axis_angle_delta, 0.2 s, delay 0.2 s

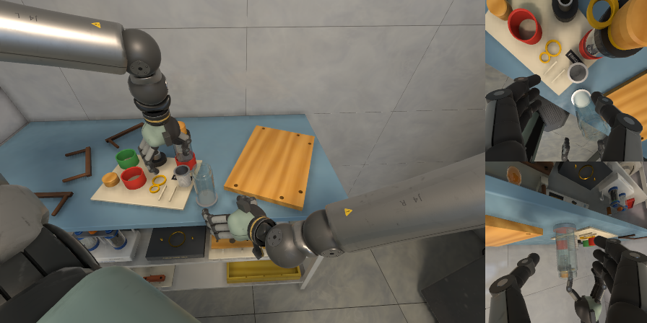R 398 252 890, 32 80 -50, -93 37 0, 87, tips 0 -53 145, 23 51 147, 0 51 147, -23 51 147. L 423 460 967, 8 14 -99, 89 -45 1, 83, tips 0 50 145, 23 -48 147, 0 -51 147, -23 -48 147. Base. Camera 126 45 1384, 64 36 -68, 49 -87 0

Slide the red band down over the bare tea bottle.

right position: 0.0 -0.1 0.0; rotation: 0.88 -0.16 -0.45 0.1; gripper: 8.7; thumb: 0.0 0.0 0.0; index: 0.0 0.0 0.0; middle: 0.0 0.0 0.0; ring: 0.0 0.0 0.0
left position: -2.6 10.2 -4.5; rotation: -0.26 0.07 0.96 20.2; gripper: 8.2; thumb: 0.0 0.1 0.0; index: 0.0 0.0 0.0; middle: 0.0 0.2 0.0; ring: 0.0 0.0 0.0
base: 0.0 0.0 0.0
